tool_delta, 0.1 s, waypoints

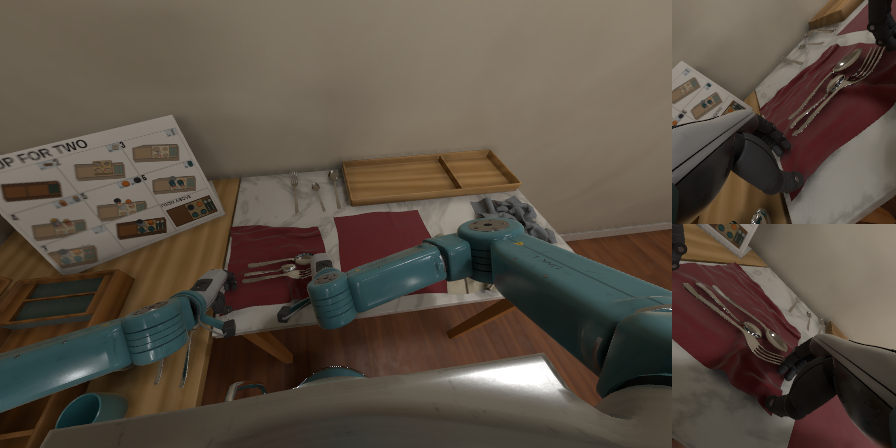R -35 542 231, -1 100 4, -13 -4 99, 35, tips 15 22 124, 21 72 125, 4 72 125. L -261 543 192, -1 100 5, 13 5 -99, 37, tips 15 -21 125, 21 -73 126, 4 -73 126. Base. Camera 1402, 0 79 61, 100 0 0

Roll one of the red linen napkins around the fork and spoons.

R500499502500500500501t500500500i500499500m500499500 L500500503499501501501t500500500i500501500m500501500 B500500500
